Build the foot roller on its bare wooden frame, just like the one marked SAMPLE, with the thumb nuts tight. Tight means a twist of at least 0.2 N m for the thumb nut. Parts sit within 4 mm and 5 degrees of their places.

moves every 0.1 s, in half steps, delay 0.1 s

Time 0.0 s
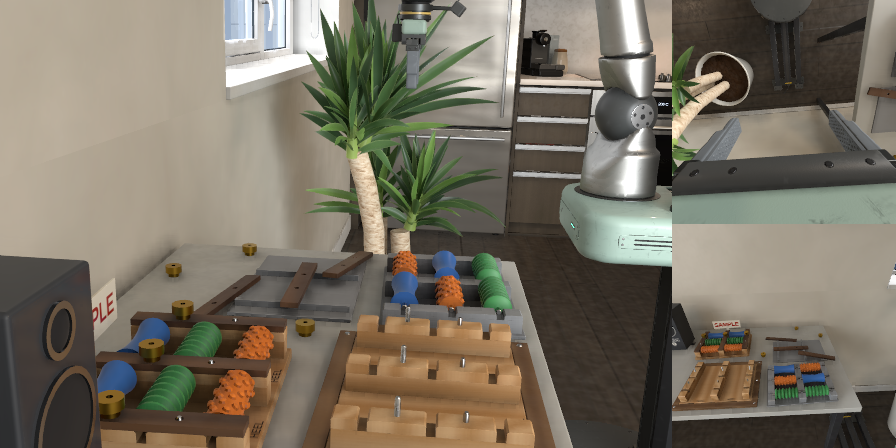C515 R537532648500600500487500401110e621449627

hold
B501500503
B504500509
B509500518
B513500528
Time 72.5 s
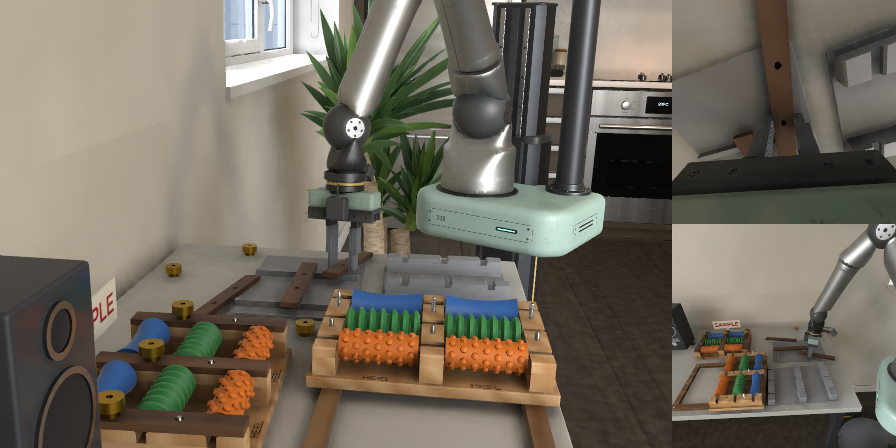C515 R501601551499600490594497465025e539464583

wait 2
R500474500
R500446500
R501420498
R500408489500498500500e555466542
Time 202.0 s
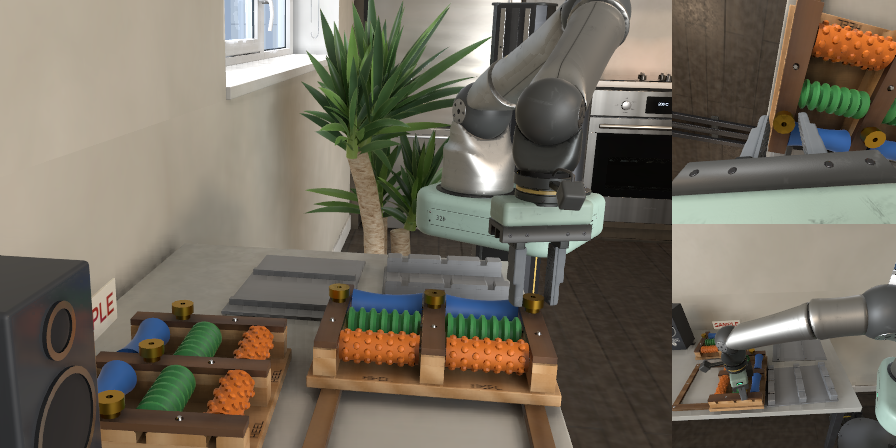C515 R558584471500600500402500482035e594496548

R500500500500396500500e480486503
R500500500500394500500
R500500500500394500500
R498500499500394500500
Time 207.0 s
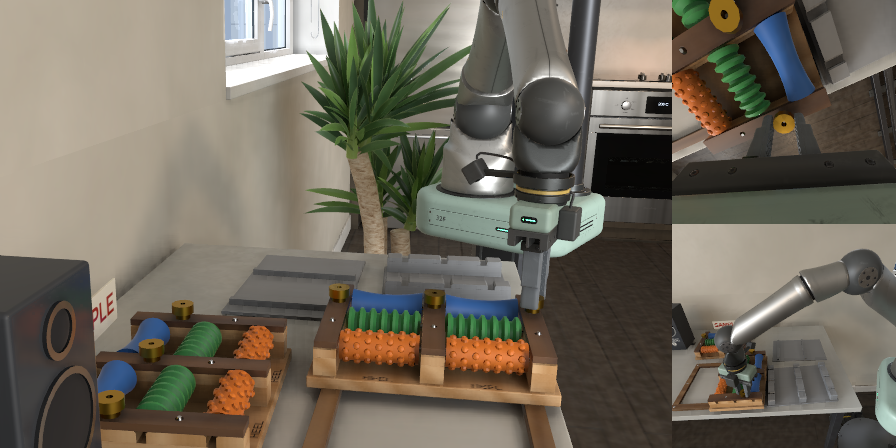C515 R558584471500600500555500584025e565486552

R500502500500606500500
R500502500500606500500
R500502500500600500500
R500500500500576500500
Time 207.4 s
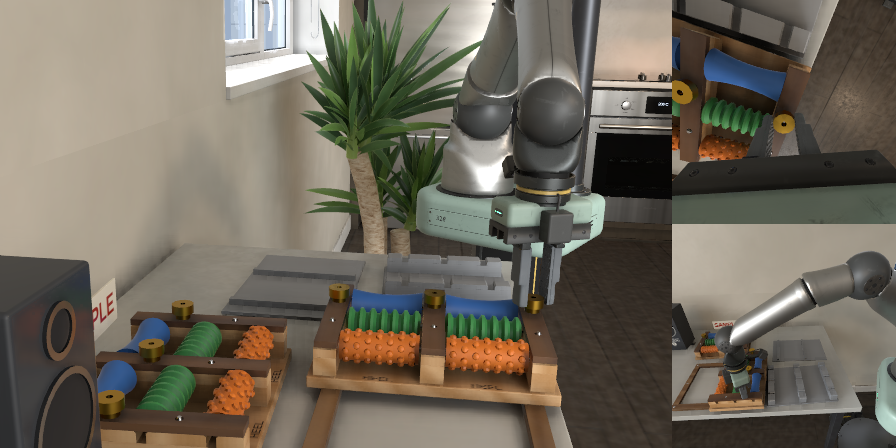C515 R558584471500600500600500508025e573486551

R500500500500550500500
R500500500498536499500
R500500500499534497500
R500500500501536498500
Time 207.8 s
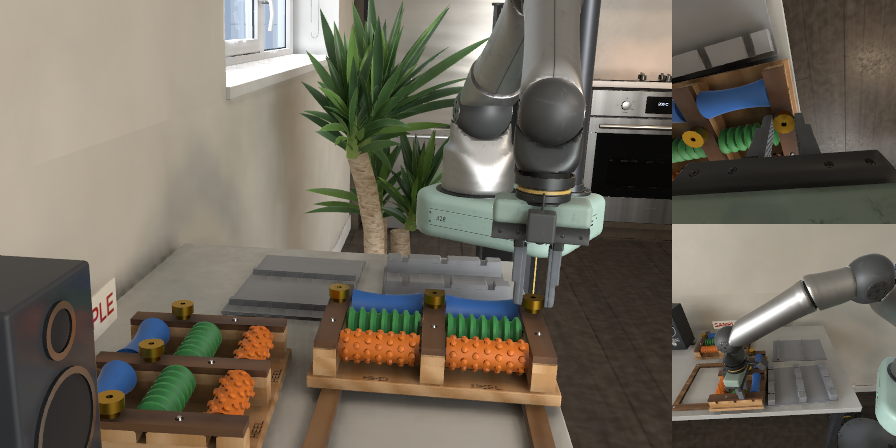C515 R558584471499600500596501473025e575487551

R500500500500540500500
R500502500500564500500e524506498
R500502500500592500500
R500502500500604500500
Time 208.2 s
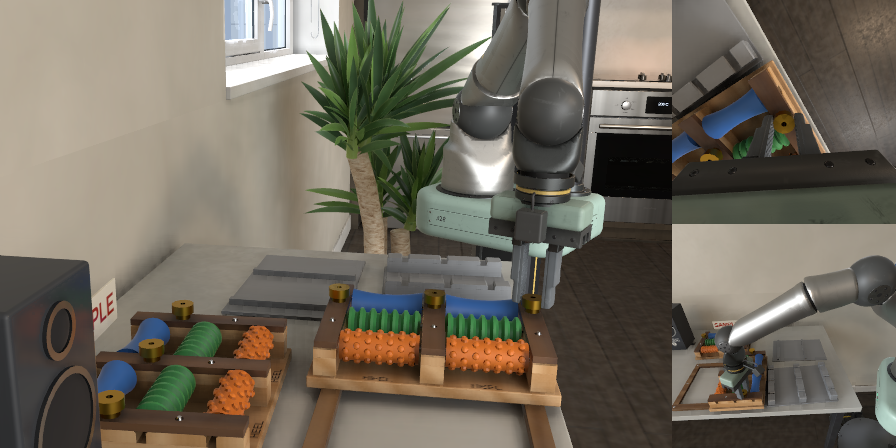C515 R558584471500600500579500439025e578488550

R500502500500606500500
R500502500500606500500
R500502500500602500500
R500502500500576500500
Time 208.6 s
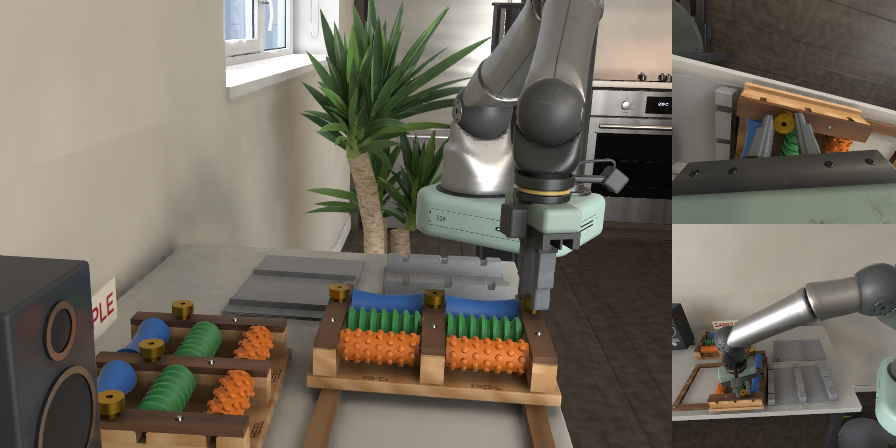C515 R558584471500600500510500400025e584490550

R500500500500548500500
R500500500500538500500e517508500
R500502500500536500500
R500502500500534500500
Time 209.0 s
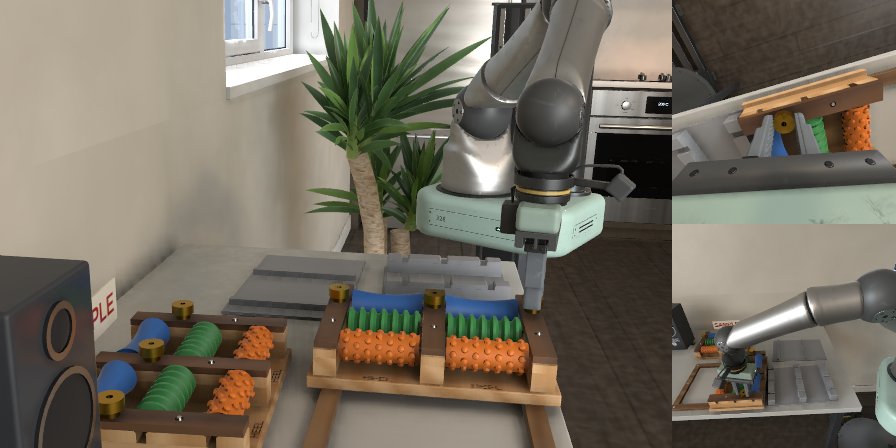C515 R558584471500600500464500407025e588492549

R500502500500534500500
R500502500500536500500
R500502500500536500500
R500502500500534500500
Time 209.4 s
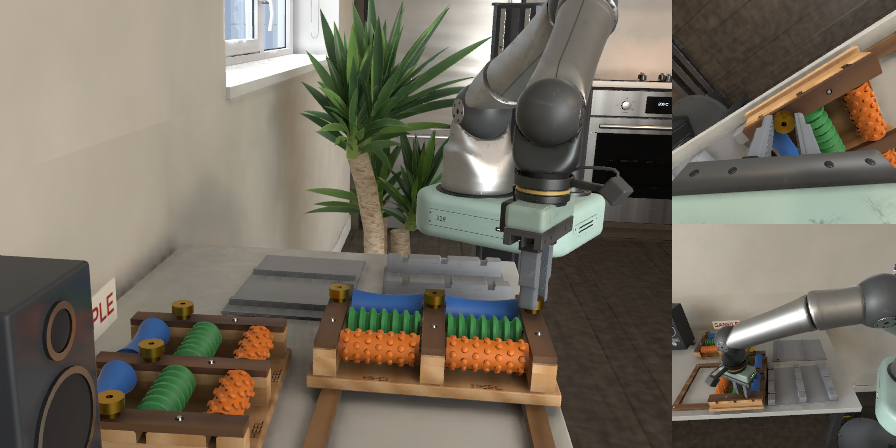C515 R558584471500600500440500420025e590493549

R500502500500534500500
R500502500500534500500
R500502500500540500500
R500502500500566500500
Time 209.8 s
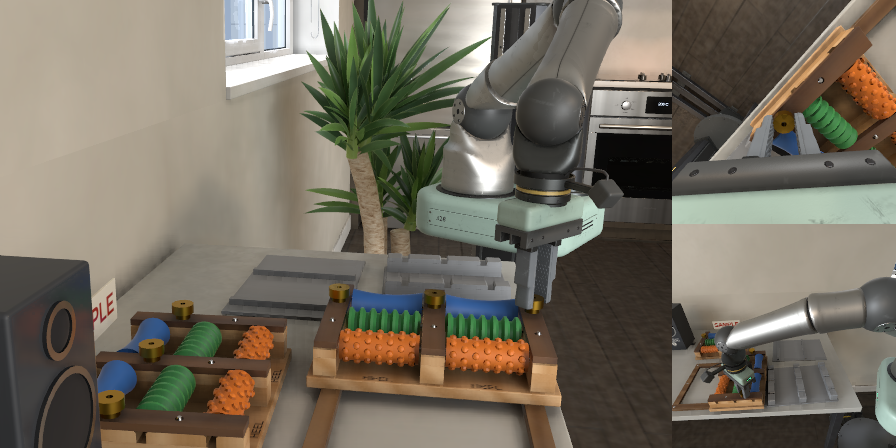C515 R558584471500600500421500439025e591494549

R500502500500586500500
R500502500500558500500
R500500500500520500500
hold
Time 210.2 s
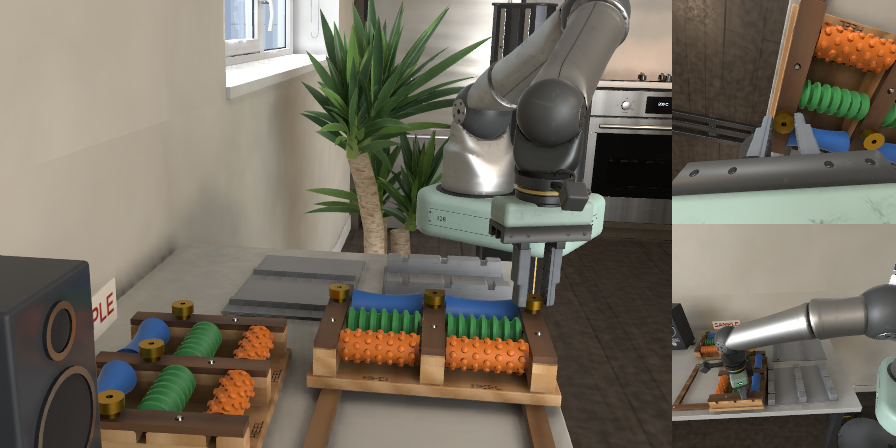C515 R558584471500600500401500483025e594496548

hold
R500500500498498499510
hold
hold
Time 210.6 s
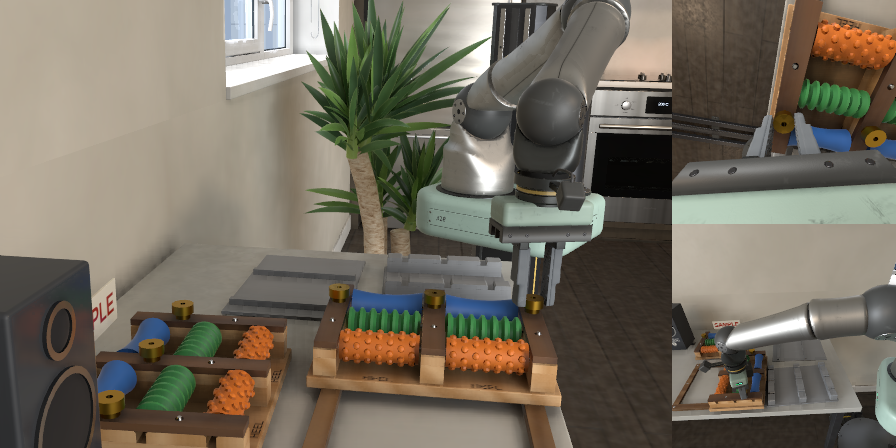C515 R558584471500600500401500485025e595496549

hold
R500500500500494500500
R500500500502454501500e494498500
R500500500502414501500
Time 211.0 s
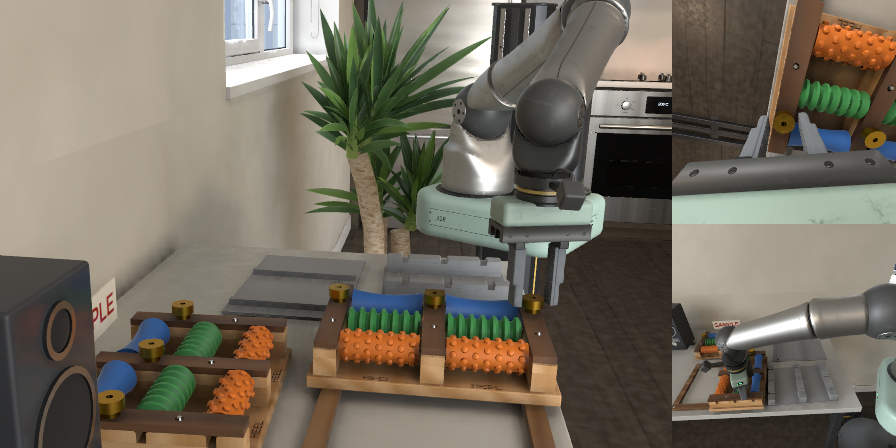C515 R558584471500600499402500483035e594496549

R500500500500398500500
R500500500500394500500
R500500500500394500500
R500500500500394500500e478488502
